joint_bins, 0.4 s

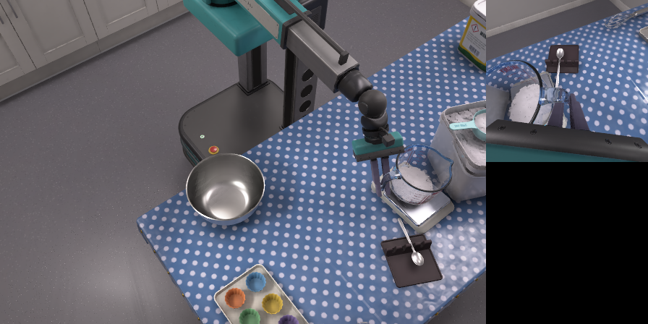R joints -90 85 194 -9 -54 34, 85 846 94, 13 50 -85, 86 -48 -16, 13. Torso joints 629. Camera 777 1215 1282, -30 -48 -82, -81 58 -4

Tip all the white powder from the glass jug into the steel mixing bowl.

129 132 126 129 124 126 0 128
